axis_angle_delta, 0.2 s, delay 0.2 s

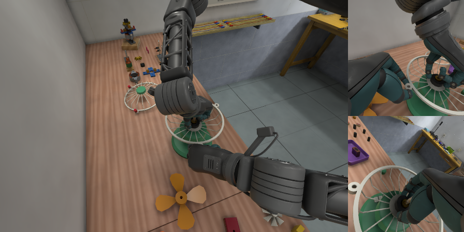R 394 -1 131, 0 -1 -100, -90 -45 0, 35, tips 15 21 125, 24 72 126, 6 72 125, -10 41 66. L 422 103 146, -27 -58 -77, -91 42 0, 4, tips 15 -35 124, 16 -62 125, 7 -45 63, -10 -43 56. Base. Camera 568 296 560, -21 -61 -76, -94 34 -1

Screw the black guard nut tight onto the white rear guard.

right position: 0.0 0.0 0.0; rotation: 0.00 0.00 -1.00 32.6; gripper: 1.8; thumb: 0.2 1.5 -0.3; index: -0.1 -1.0 -0.2; middle: 0.0 -0.6 -0.2; ring: 0.0 0.0 -0.3
left gripper: 0.0; thumb: 0.2 -0.7 -0.1; index: 0.1 0.6 -0.2; middle: 0.0 0.0 0.0; ring: 0.0 0.0 0.0
base: 0.0 0.0 0.0
